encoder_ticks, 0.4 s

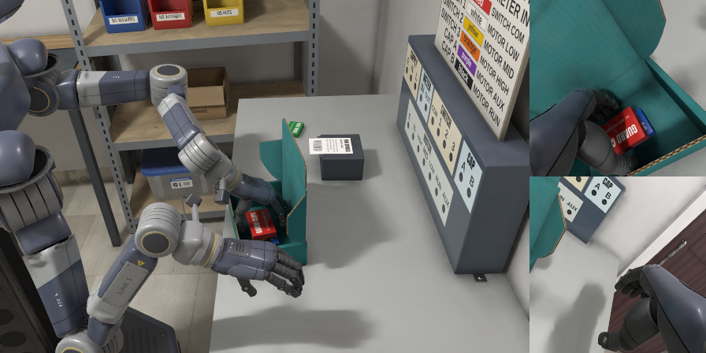R joints 69 31 -40 123 23 -86 7, 464 -394 933, 33 -11 -94, 89 -29 34, 70, tips 15 4 124, 21 89 125, 4 89 126, -12 90 122, -28 92 108. L joints -10 83 -91 73 47 -80 82, 510 -147 849, 0 0 -100, -100 9 0, 78, tips 15 -3 124, 21 -99 126, 4 -92 125, -13 -92 121, -27 -94 107. Torso joints 485. Base. Camera 310 -941 1614, 21 77 -61, 95 -29 -4
2828,2399,1595,3446,2305,1066,2129,70,15,4,124,21,89,125,4,89,126,-12,90,122,-28,92,108,1937,2995,1012,2875,2585,1137,2977,78,15,-3,124,21,-99,126,4,-92,125,-13,-92,121,-27,-94,107,485,0,0,2048

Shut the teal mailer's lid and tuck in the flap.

2828,2399,1595,3446,2305,1066,2130,69,15,4,124,21,89,125,4,89,126,-12,90,122,-28,91,108,1954,3034,1052,2913,2613,1084,2960,76,14,-2,124,21,-92,125,4,-92,125,-13,-92,121,-27,-95,107,485,0,0,2048
